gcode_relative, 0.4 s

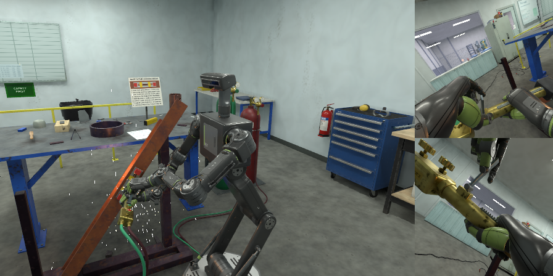R 563 -197 785, 81 8 -58, 58 0 81, 0, tips 76 59 99, 20 34 82, 6 28 75, -8 25 73, -19 25 74. L 498 -116 906, 31 -37 -88, -87 25 -42, 26, tips 15 -19 125, 15 -75 126, 6 -43 74, -10 -40 66, -22 -39 59. Base. Camera 700 1199 1606, -42 -86 -29, -90 43 1

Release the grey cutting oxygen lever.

T1 G91 G1 X-2.0 Y-0.2 Z-0.1
T2 G91 G1 X-0.1 Y1.1 Z0.4 A0.0 B0.0 C0.0 S26.0
